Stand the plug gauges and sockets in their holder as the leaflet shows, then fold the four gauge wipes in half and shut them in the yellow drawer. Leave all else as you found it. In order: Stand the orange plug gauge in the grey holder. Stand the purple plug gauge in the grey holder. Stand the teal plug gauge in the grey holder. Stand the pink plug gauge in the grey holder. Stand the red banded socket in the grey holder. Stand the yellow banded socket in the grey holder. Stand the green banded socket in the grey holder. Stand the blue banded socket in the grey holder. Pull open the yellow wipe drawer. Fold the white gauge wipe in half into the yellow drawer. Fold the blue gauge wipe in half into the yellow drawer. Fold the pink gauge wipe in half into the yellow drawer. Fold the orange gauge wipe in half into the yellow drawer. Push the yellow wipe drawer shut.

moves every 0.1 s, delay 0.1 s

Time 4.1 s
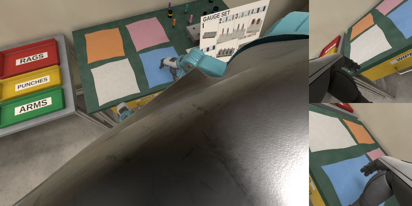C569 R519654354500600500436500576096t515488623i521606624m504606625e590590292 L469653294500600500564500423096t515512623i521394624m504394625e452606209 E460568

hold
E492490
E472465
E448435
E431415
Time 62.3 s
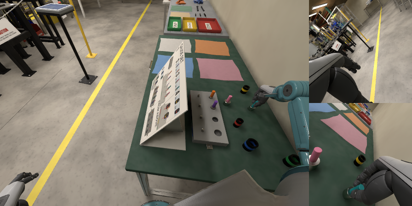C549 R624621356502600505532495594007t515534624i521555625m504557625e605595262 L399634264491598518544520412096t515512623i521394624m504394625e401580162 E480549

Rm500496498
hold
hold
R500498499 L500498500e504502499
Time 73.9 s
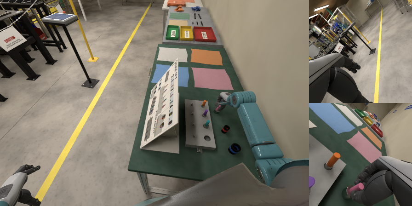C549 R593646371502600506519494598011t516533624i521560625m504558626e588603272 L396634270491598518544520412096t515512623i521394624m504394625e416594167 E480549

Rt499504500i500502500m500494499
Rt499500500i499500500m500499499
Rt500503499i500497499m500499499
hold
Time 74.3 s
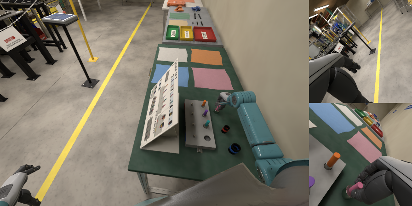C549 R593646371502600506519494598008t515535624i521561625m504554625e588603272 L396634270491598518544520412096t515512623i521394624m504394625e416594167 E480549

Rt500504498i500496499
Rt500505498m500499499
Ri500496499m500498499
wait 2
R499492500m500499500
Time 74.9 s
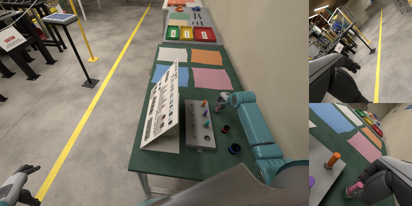C549 R593646371502600506519494598007t515536623i521561625m504553625e588603272 L396634270491598518544520412096t515512623i521394624m504394625e416594167 E480549

R499485500
R500481498
R500481496t501505499i499495499
R500481494t501506499m500499499
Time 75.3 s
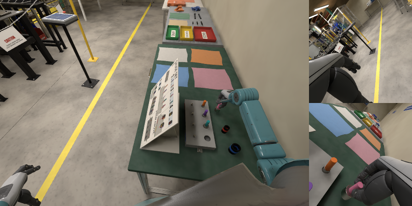C549 R592640370502600506519494598007t515536623i521561625m504553625e590603271 L396634270491598518544520412096t515512623i521394624m504394625e416594167 E480549

R499482493t501507498i500494498
R497487486500499500500i500494498
R495491478500498500500t501508498i500493498m500498500
R493493473
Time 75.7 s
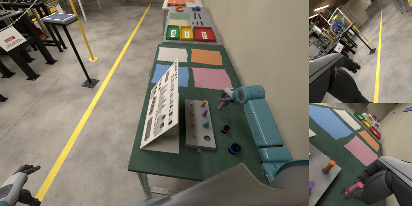C549 R591634364502600506518494598006t515536624i521560625m504553625e591603266 L396634270491598518544520412096t515512623i521394624m504394625e416594167 E480549

R493493472500498500500m500498499
R493494473
R493495473499498501500
R492496471
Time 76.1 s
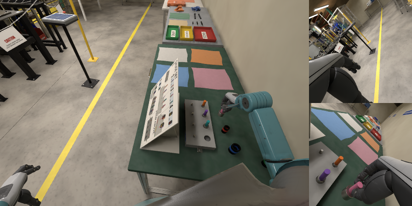C549 R588631352501600506516494599005t515536624i522560625m504552624e592604256 L396634270491598518544520412096t515512623i521394624m504394625e416594167 E480549

R490498469500498500500t501509498i499492498
R488500468
R488500467499498500500
R488500467
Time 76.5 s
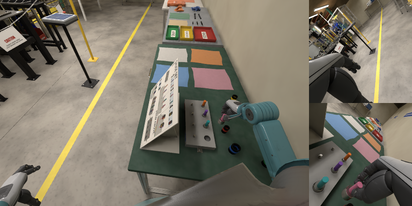C549 R584631339501600506513494599005t515536624i521561626m504552624e591604243 L396634270491598518544520412096t515512623i521394624m504394625e416594167 E480549

R487500469500498500500
R484500476500498500500
R481501482499498500500
R481501486499498500500
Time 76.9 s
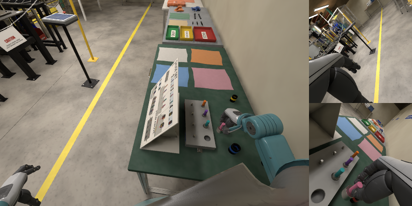C549 R578631329501600506511494599005t515536624i521561626m504552624e588604233 L396634270491598518544520412096t515512623i521394624m504394625e416594167 E480549

R480501487500498500500 L500500500
R476501491
R473502495500499501500e493503500
R481501499e500501503
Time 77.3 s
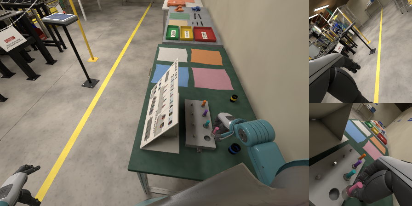C549 R568632324501600506509494599005t515536624i521561626m504552624e584605230 L396634270491598518544520412096t515512623i521394624m504394625e416594167 E480549

Re503500502
R500500500i499491497m500500501
hold
hold
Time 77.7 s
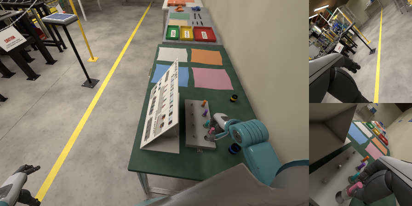C549 R566632324501600506508494599005t515536624i521561626m504552625e584605230 L396634270491598518544520412096t515512623i521394624m504394625e415594167 E480549

R501505500500500501500
R502510500500500503500
R502513499500500504500
R502511499500500504500
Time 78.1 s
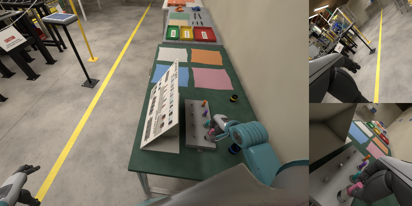C549 R566635324497600506508495599005t515536624i521561626m504552625e585604229 L396634270491598518544520412096t515512623i521394624m504394625e415594167 E480549

R501507500
hold
hold
hold
R500502500
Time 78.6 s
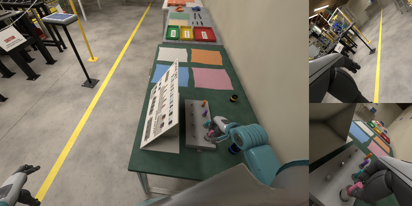C549 R567637324495600506509495599005t515536624i521561626m504552625e585604228 L396634270491598518544520412096t515512623i521394624m504394625e416594167 E480549

R501505500
R501506500
R500504500
R499503500e503498499
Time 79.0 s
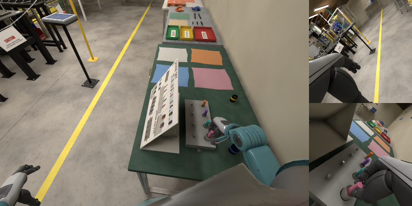C549 R567639324495600506509495599005t515536624i521561626m504552625e584604228 L396634270491598518544520412096t515512623i521394624m504394625e415594167 E480549

R500503500e507497500
R501504500e505497500
R500504500e502499499
hold
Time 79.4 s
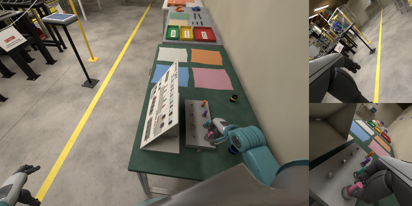C549 R567641324495600506509495599005t515536624i521561626m504552625e586603228 L396634270491598518544520412096t515512623i521394624m504394625e416594167 E480549

hold
hold
R500501500
R500503500
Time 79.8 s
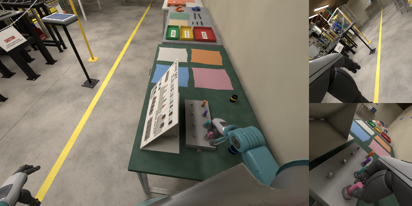C549 R567641324495600506509495599005t515536624i521561626m504552625e586603228 L396634270491598518544520412096t515512623i521394624m504394625e416594167 E480549

R500505500
R500505500
R500504500
R500504500
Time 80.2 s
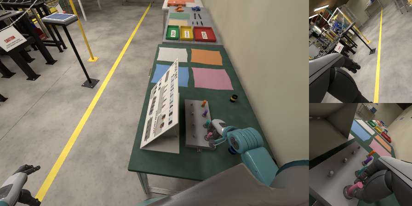C549 R567643324495600506509495599005t515536624i521560626m504552625e586603227 L396634270491598518544520412096t515512623i521394624m504394625e416594167 E480549

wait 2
R501501500t501506498i500493498
R501500500t500502499i500498499
R501500500t500499500i500501500m500501500
Rt500499500i500501500m500502500
Rt500498500i500502500m500503500
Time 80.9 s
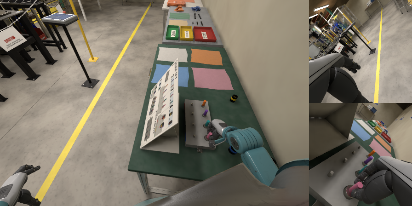C549 R567643324495600506509495599007t515535624i521562626m504553625e586603227 L396634270491598518544520412096t515512623i521394624m504394625e416594167 E480549

R500499500t500498500i500502500m500503500
R500495500t500495500i499506500m500507500
R500489500t500490500i500510500m500512500
R500479500t500489500i500510500m500515500
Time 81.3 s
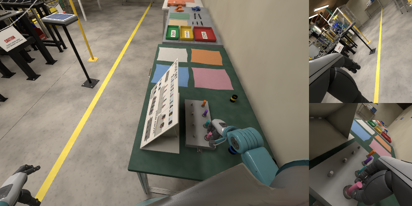C549 R567642324495600506509495599016t515531625i521566626m504559625e586603228 L396634270491598518544520412096t515512623i521394624m504394625e416594167 E480549

R500473500i500505500
R500481500
hold
hold
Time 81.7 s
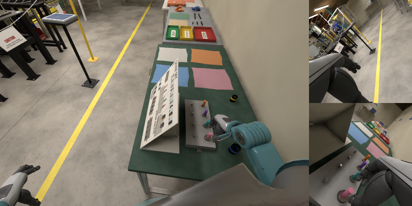C549 R567634324495600506509495599036t515522624i521573626m504572625e588603229 L396634270491598518544520412096t515512623i521394624m504394625e416594167 E480549

R500500500
Ri500499500
R507500503500501499500t500495500i500504500m500505500
R521500509500502498500t500493500i500506500m500508500
R532500513500502497500
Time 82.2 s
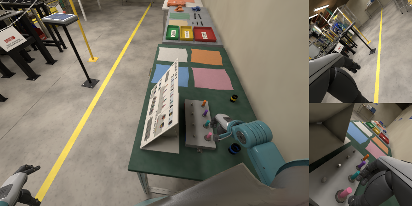C549 R571634326497600506510495599043t515518625i521576626m504576625e589603231 L396634270491598518544520412096t515512623i521394624m504394625e416594167 E480549

R536500515500502496500
R535504516500502496500
R531511517
R528516518
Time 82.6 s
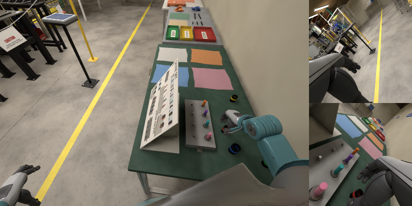C549 R585636333501600505512494599049t515515624i521579626m504580625e595601235 L396634270491598518544520412096t515512623i521394624m504394625e416594167 E480549

R528517518
R522513514
R511506507
hold
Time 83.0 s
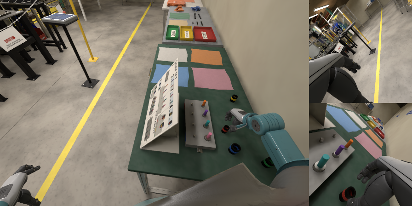C549 R593641338501600506512494599049t515515624i521579626m504580625e598600240 L396634270491598518544520412096t515512623i521394624m504394625e415594167 E480549

hold
hold
R500506499t501501500i500499500m500498500
R500510499
R499512500
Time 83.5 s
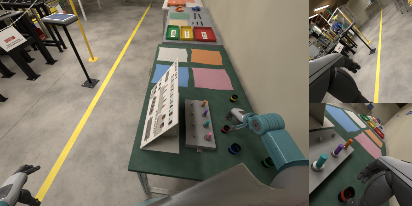C549 R594642338501600506512494599048t515515624i521578626m504579625e598600239 L396634270491598518544520412096t515512623i521394624m504394625e416594167 E480549

R499512500t500502500i500498499m500498500
R500513500t500504500i500497499m500499500
R500513500t500508499i500495499m500498500
R500513500t500501500i500499500m500499500
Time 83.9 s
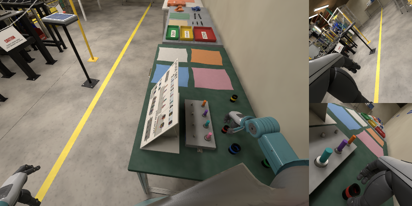C549 R594648338501600506512494599043t515518624i521576625m504577625e596601239 L396634270491598518544520412096t515512623i521394624m504394625e416594167 E480549

R500512500i500501500
R500508500
Rt500498500
hold
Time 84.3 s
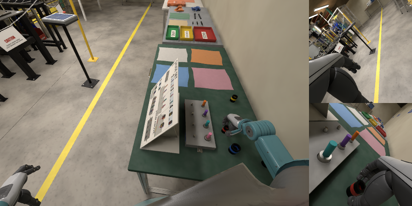C549 R593652338501600506512494599042t515519624i521576625m504576625e595602239 L396634270491598518544520412096t515512623i521394624m504394625e416594167 E480549

hold
Rt500505500i500496500m500495500
hold
Rt500505500m500495500
Rt500504500i500496500m500495500
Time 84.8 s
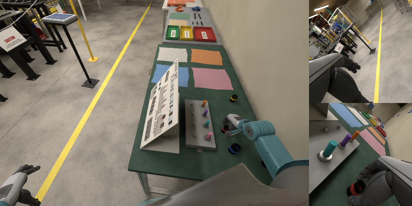C549 R593652338501600506512494599035t515522624i521572625m504572625e595602239 L396634270491598518544520412096t515512623i521394624m504394625e416594167 E480549

Rt500504500m500495500
Rt500504500i500497500m500495500
Rt500504500i500497500m500495500
Rt500504500i500497501m501500500
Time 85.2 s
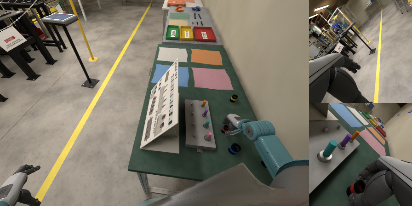C549 R593652338501600506512494599026t515526624i521569625m504567625e595602239 L396634270491598518544520412096t515512623i521394624m504394625e416594167 E480549

Rt500504500i500497501m500501500
Rt499500500i500498500
Rt500504499i500497499m500496499
Rt501508498i500495498m500494499
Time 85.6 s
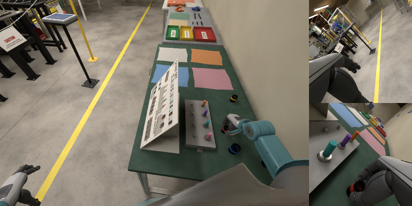C549 R593652338501600506512494599024t515528625i521567626m504567625e595602239 L396634270491598518544520412096t515512623i521394624m504394625e416594167 E480549

Rt501506498i500497499m500497499
Rt501506498i500497499
Rt500508498i500496499m500497499
Ri500495499
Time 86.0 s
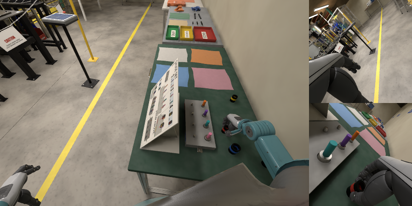C549 R593652338501600506512494599022t516529624i521566625m504566625e595602239 L396634270491598518544520412096t515512623i521394624m504394625e416594167 E480549

hold
R500498500
R500492500
R500485500
